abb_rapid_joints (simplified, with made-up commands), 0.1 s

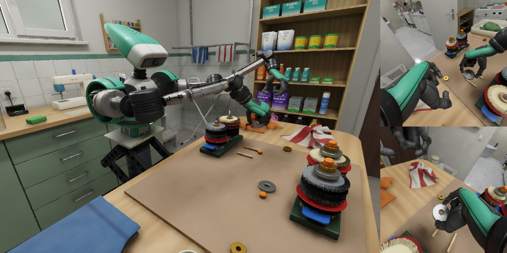R joints 105 17 -87 78 74 -58 65, 620 91 140, -4 37 -93, 99 15 1, 30, tips 15 16 124, 15 77 125, 7 45 63, -10 42 56, -21 41 51. L joints 95 33 -44 48 91 -91 -10, 645 222 230, -23 -36 -91, -83 55 -1, 24, tips 16 -20 107, 16 -74 108, 6 -43 74, -10 -40 66, -21 -39 60. Torso joints 215. Base. Camera 734 -709 413, -46 82 -35, 88 48 -3
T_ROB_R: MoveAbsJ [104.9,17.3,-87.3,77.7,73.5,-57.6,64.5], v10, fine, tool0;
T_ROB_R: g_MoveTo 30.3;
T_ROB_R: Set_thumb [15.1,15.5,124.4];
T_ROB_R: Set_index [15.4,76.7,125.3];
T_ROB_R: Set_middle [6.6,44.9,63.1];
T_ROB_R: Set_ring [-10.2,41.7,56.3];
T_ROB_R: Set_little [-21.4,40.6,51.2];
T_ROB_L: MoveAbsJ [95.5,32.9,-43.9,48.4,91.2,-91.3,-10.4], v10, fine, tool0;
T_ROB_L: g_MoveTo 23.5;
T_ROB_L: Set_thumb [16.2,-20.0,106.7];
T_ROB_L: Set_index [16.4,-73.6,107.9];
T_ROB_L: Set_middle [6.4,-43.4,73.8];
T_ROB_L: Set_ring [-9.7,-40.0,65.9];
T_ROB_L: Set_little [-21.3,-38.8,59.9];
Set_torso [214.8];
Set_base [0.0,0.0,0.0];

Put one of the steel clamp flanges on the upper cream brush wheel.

T_ROB_R: MoveAbsJ [108.3,20.0,-85.4,86.3,75.4,-62.2,67.7], v400, fine, tool0;
T_ROB_R: g_MoveTo 14.8;
T_ROB_R: Set_thumb [16.3,30.8,122.2];
T_ROB_R: Set_index [16.9,61.8,122.7];
T_ROB_R: Set_middle [6.6,44.5,63.1];
T_ROB_R: Set_ring [-10.1,43.7,55.4];
T_ROB_R: Set_little [-21.4,41.5,51.2];
T_ROB_L: MoveAbsJ [95.2,32.9,-43.9,48.6,91.2,-91.1,-10.4], v20, fine, tool0;
T_ROB_L: g_MoveTo 23.8;
T_ROB_L: Set_thumb [16.7,-19.7,106.7];
T_ROB_L: Set_index [16.2,-73.7,107.9];
T_ROB_L: Set_middle [6.4,-43.3,73.9];
T_ROB_L: Set_ring [-9.7,-40.0,66.0];
T_ROB_L: Set_little [-21.1,-38.9,60.0];
Set_torso [216.4];
Set_base [0.1,0.1,0.0];
